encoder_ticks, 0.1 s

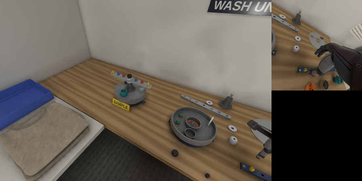R joints 120 48 -134 117 -120 68 -74, 510 -228 124, 0 0 -100, 87 -50 0, 51, tips 13 8 105, 20 71 105, 5 71 105, -8 34 55, -18 32 50. Torso joints 608. Base. Camera 124 43 540, 66 40 -63, 52 -85 0
3417,2593,526,3375,678,2824,1202,51,13,8,105,20,71,105,5,71,105,-8,34,55,-18,32,50,608,0,0,2048

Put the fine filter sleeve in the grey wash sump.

3430,2730,520,3434,628,2843,1133,51,13,7,105,20,71,105,5,71,105,-8,34,54,-17,32,50,608,0,0,2048
